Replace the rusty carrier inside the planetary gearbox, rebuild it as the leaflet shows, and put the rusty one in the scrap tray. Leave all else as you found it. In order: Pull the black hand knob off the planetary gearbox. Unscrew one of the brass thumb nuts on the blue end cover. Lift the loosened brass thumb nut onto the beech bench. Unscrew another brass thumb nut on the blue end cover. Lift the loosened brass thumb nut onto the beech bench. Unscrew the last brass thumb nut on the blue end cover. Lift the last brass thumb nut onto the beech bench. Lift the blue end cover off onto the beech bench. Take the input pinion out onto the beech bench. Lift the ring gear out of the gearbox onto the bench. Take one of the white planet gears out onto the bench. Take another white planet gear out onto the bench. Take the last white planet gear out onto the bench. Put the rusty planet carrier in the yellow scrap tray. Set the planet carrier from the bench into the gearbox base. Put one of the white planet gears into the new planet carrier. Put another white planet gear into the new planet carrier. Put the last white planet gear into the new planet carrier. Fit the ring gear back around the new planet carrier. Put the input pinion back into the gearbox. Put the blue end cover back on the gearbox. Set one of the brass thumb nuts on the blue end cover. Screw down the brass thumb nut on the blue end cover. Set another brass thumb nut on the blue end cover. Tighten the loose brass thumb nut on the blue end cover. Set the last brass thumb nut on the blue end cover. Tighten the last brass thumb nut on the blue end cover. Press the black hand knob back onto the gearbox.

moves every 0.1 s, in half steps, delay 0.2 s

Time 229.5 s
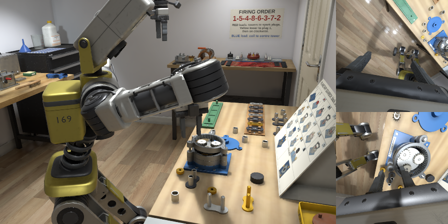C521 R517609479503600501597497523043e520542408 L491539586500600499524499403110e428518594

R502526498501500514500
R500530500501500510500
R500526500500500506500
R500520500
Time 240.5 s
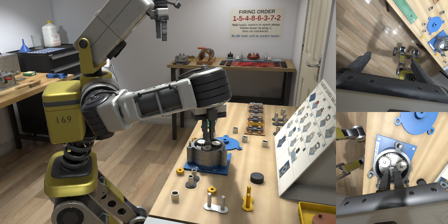C521 R532614483501600501598499520011e523548412 L491539586500600499524499403110e428518594

R500504502500488500500
hold
R498504502500502502500
R498500500500508502500
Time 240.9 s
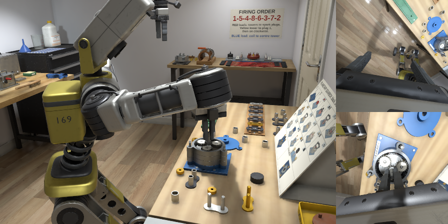C521 R532614483501600500597499526011e524548412 L491539586500600499524499403110e428518594

R498498498500514500500
R498500498500516500500
R500500498500514500500
R500500498500512500500
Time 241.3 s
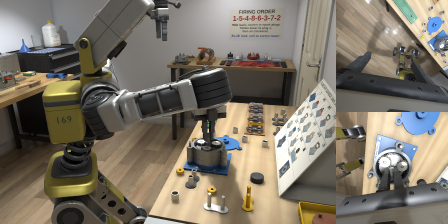C521 R532615483500600500598500519011e524548412 L491539586500600499524499403110e428518594

R502498500
R502498500500498500500
R502500500500490500500
R502500502500486500500
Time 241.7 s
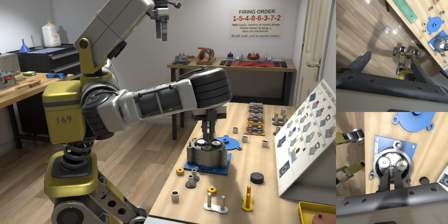C521 R532615483500600500599500513011e523548412 L491539586500600499524499403110e428518594

R500502502e500494504
R498504502
hold
R500502500
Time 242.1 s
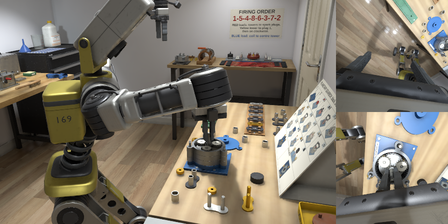C521 R532615483500600500598500520011e524548412 L491539586500600499524499403110e428518594

hold
hold
R500502500
R500506500
R500508500
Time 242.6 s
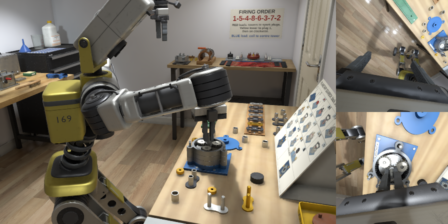C521 R532615483500600500598500520011e524548412 L491539586500600499524499403110e428518594

R500508500
hold
hold
R500502500500500500535
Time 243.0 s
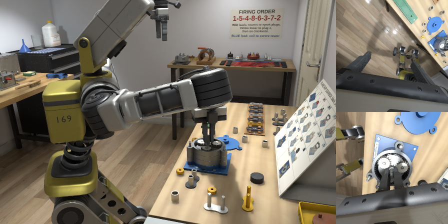C521 R532617483500600500598500519011e524548412 L491539586500600499524499403110e428518594

hold
hold
hold
R500496500
R500482500
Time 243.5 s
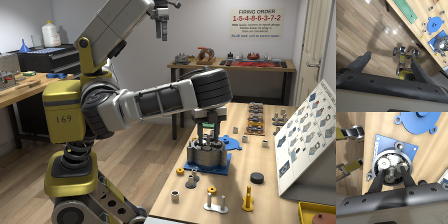C521 R532617483500600500598500519046e524548412 L491539586500600499524499403110e428518594

R500466502
R505456510500498500500
R512456519
R521466534
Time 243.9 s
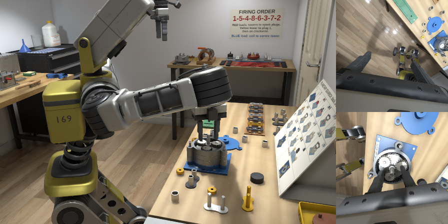C521 R532613483500600501598500519046e523547412 L491539586500600499524499403110e428518594

R530480552
R539498569500498500500
R549512582
R551524588
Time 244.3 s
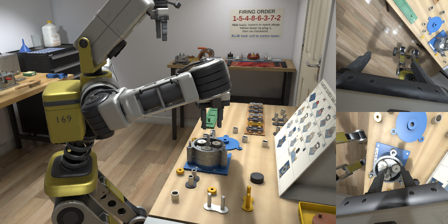C521 R536606489500600500598500520046e524544420 L491539586500600500524499403110e428518594

R551536586500498500500
R544546573
R535554557500498498500
R525560542
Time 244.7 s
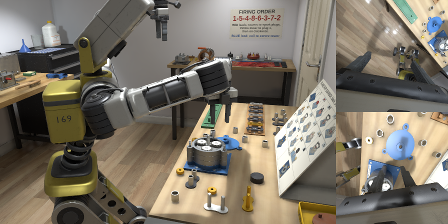C521 R548611509499600500598501522046e527550441 L491539586500600500524500403110e428518594

R518564531
R511558517
R507544508
R502524502
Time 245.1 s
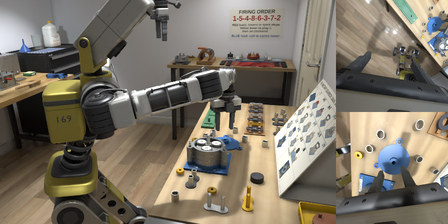C521 R553623519500600500597500523046e526559454 L491539586500600500524499403110e428518594

R500508500500498500500
hold
hold
R500516500
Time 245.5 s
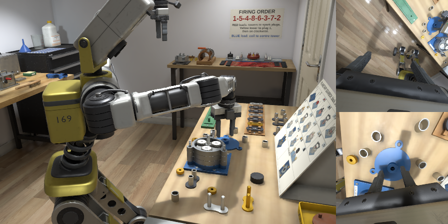C521 R554629521500600500597500523046e526563455 L491539586500600499524499403110e428518594

R502532502
R502534502502500500500
R502526500
R500516498
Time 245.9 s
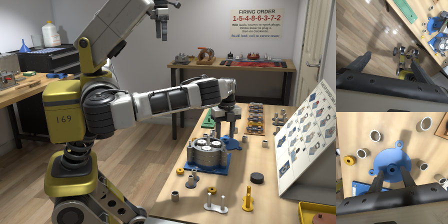C521 R554633521500600500597500524046e526565456 L491539586500600499524499403110e428518594

hold
R500500500
hold
R500498500500500500460
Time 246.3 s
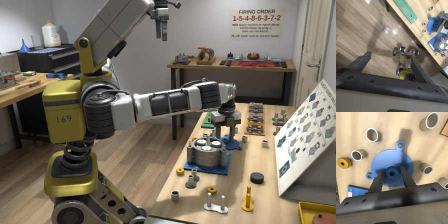C521 R554637521500600501597500524046e526567456 L491539586500600499524499403110e428518594

R500500500500500500460
R500500500500500500460
R500500500500500500490
R500498500500500500490
R500490500500500500490
R500476500
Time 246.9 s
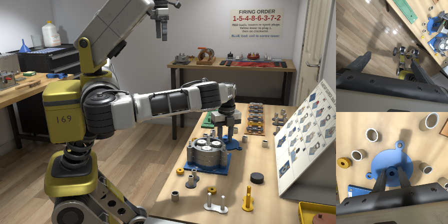C521 R554636521500600501597500524031e526567456 L491539586500600499524499403110e428518594

R500458500
R498442496500502500500e500462496
R495424490
R491412483
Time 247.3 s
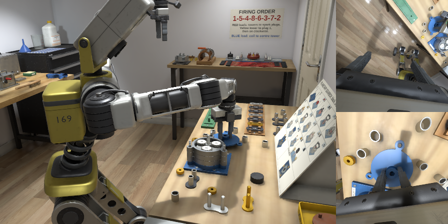C521 R554630520500600501597500523032e526564455 L492539586500600499524499403110e428518594

R482408471
R475414458498502500500
R467428442
R463444433
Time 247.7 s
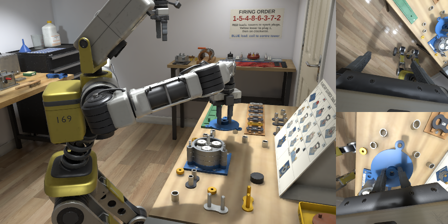C521 R551611515500600501597500523032e526553449 L492539586500600499524499403110e428518594

R456462421500502502500
R449476414
R451488416e485482409
R458500425500502500500
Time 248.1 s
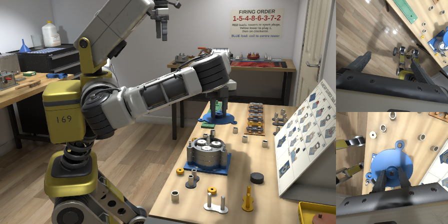C521 R542600500500600500598500521032e525544432 L491539586500600499524499403110e428518594

R465514443
R475526458498502502500
R488530477
R495526490
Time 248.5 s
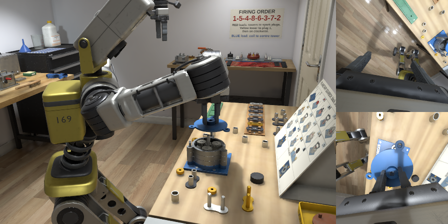C521 R534601486501600501598499520032e522542414 L491539586500600499524499403110e428518594

R498514498
hold
hold
R500506500
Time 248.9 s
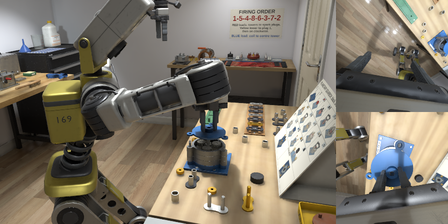C521 R533606483500600500598500520032e522544412 L491539586500600499524499403110e428518594

R500512500
R500514500
R500510500
R500510500500498498500
R500512500
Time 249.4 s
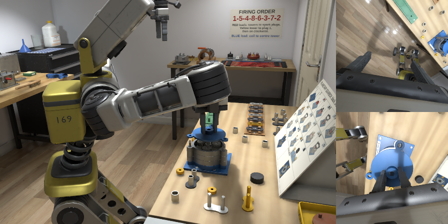C521 R533608483500600500598500520032e523545412 L491539586500600499524499403110e428518594

R500518500
R500522500
R498524500
R500524500
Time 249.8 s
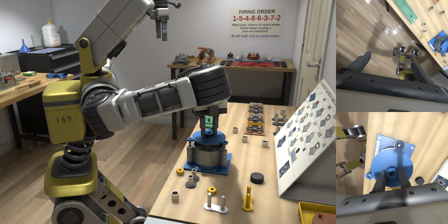C521 R533611483501600500598499521032e523547412 L491539586500600499524499403110e428518594

R500518500
R500510500
R500504500
R500502500500500500500
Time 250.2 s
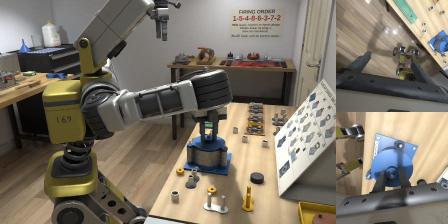C521 R533617483501600500598499520032e524549412 L491539586500600499524499403110e428518594

hold
hold
R500504500500500500512
hold
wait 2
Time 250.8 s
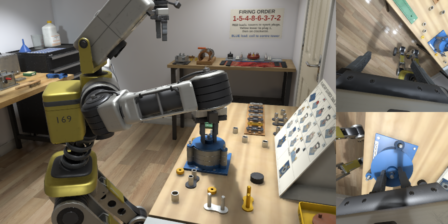C521 R533617483500600500598500520043e524549412 L491539586500600499524499403110e428518594

R500492500
R500476500500502500500
R498458498500510500500e490472495
R492448495500522500500
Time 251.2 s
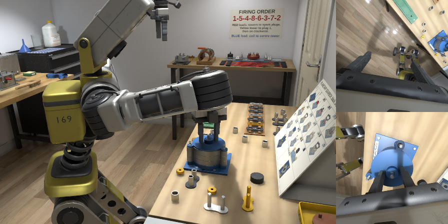C521 R533616483500600500598500520044e524549412 L491539586500600499524499403110e428518594

R483450489500538500500
R473462482500556500500
R462480475500566500500
R451500470500568500500
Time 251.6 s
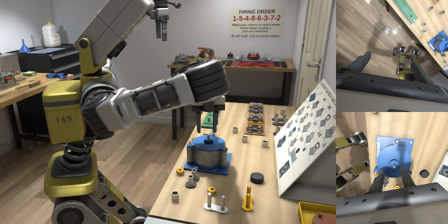C521 R530606481501600500600499498044e521543410 L491539586500600499524499403110e428518594

R443520464500568502500
R437536461500568502500e481494467
R441550462500568500500
R450562470500570500500
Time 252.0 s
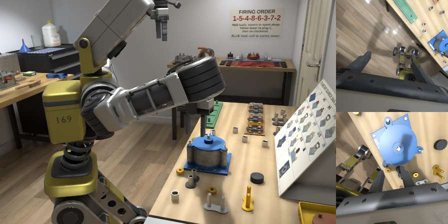C521 R519607474500600500586500448044e517540403 L491539586500600499524499403110e428518594

R462570477500568502500
R475572484500566502500
R485564491500556500500
R494550496498538500500e515514515
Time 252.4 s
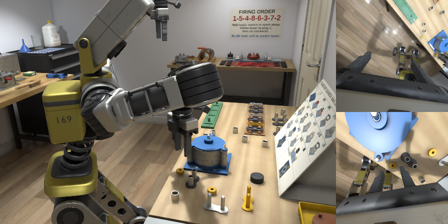C521 R509619468500600500554500416044e516542399 L491539586500600499524499403110e428518594

R498532498498522500500e511506509
Re504502502
hold
hold
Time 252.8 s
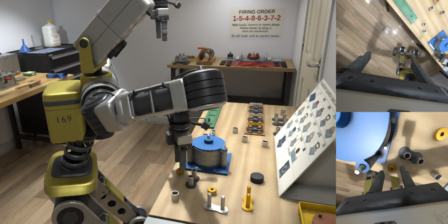C521 R507631467500600500525500403044e519546402 L491539586500600499524499403110e428518594

R500516500502500500497
R500532500
R500534500
R500526500
